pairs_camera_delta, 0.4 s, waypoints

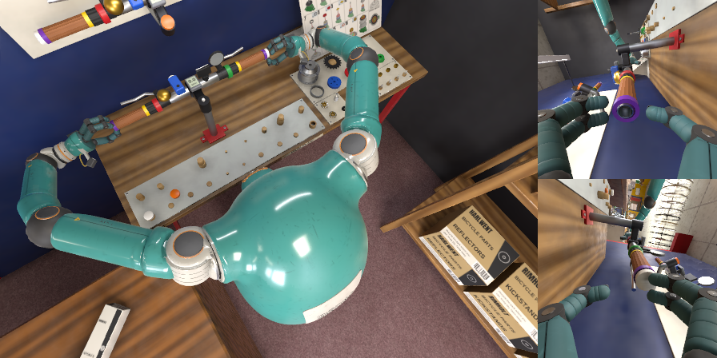R -3 -450 997, -88 42 -21, 15 -17 -97, 46, tips 0 -30 129, 12 34 135, -12 32 133. L -480 -169 852, 82 -54 20, -13 17 98, 45, tips 0 32 130, 12 -30 130, -12 -30 131. Base. Camera 932, 3 -35 -94

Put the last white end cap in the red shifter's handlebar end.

R: position x=+1 y=+0 z=+0 rotation rx=+0.1 ry=+0.2 rz=+0.0 grip=-4 thumb thumb_x=+0 thumb_y=+0 thumb_z=+0 index index_x=+0 index_y=-4 index_z=-4 middle middle_x=+0 middle_y=-3 middle_z=-3 | L: position x=+0 y=+0 z=+1 grip=+1 thumb thumb_x=+0 thumb_y=+0 thumb_z=+0 index index_x=+0 index_y=-1 index_z=+0 middle middle_x=+0 middle_y=-1 middle_z=+0 | base forward=+0 left=+0 turn_left=+0.0
